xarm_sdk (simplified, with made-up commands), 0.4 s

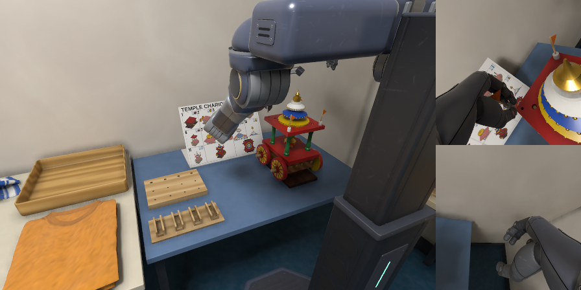R 513 -421 402, -1 0 -100, 87 -50 -1, 42, tips 15 18 124, 23 76 125, 6 75 125, -10 40 66, -21 39 60. L 486 -88 263, 0 0 -100, -91 42 0, 4, tips 16 -37 124, 24 -54 125, 6 -58 125, -10 -43 56, -22 -42 51. Base. Camera -343 458 625, 82 -30 -49, -35 -94 -2
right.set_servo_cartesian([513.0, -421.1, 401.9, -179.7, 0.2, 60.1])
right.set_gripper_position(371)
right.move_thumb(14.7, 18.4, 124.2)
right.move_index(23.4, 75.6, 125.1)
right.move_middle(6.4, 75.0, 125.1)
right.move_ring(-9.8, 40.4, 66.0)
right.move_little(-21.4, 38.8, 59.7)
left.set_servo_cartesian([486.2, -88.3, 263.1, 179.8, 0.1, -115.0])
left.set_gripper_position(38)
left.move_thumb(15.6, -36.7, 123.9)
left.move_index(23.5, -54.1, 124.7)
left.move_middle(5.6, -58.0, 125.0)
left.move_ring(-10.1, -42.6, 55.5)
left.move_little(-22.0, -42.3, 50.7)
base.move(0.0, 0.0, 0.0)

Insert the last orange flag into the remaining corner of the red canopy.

right.set_servo_cartesian([512.8, -420.3, 402.3, -179.7, 0.2, 60.1])
right.set_gripper_position(369)
right.move_thumb(14.9, 18.6, 124.2)
right.move_ring(-9.8, 40.3, 65.1)
right.move_little(-21.2, 38.7, 59.7)
left.set_servo_cartesian([486.9, -94.2, 249.4, 180.0, 0.0, -115.0])
left.set_gripper_position(0)
left.move_thumb(14.6, -45.7, 120.9)
left.move_index(22.6, -50.7, 123.5)
left.move_middle(5.3, -50.2, 121.1)
left.move_ring(-10.3, -42.9, 55.3)
left.move_little(-21.5, -41.9, 51.1)
base.move(0.1, 0.0, 0.0)
